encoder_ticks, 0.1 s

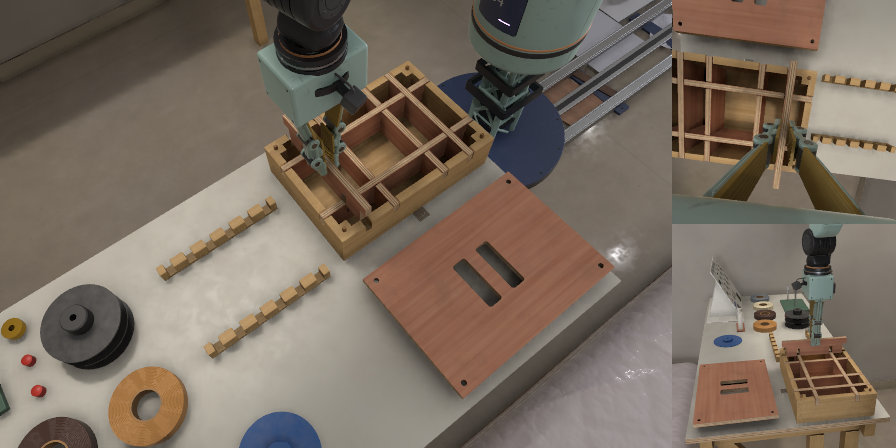R joints -14 38 107 0 35 -77, 752 176 956, 0 0 -100, 100 0 0, 11. Torso joints 147. Camera 997 595 1659, -24 -39 -89, -81 59 -4
1893,2486,3263,2049,2444,1177,11,147

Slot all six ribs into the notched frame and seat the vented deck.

1893,2491,3266,2049,2436,1177,0,147
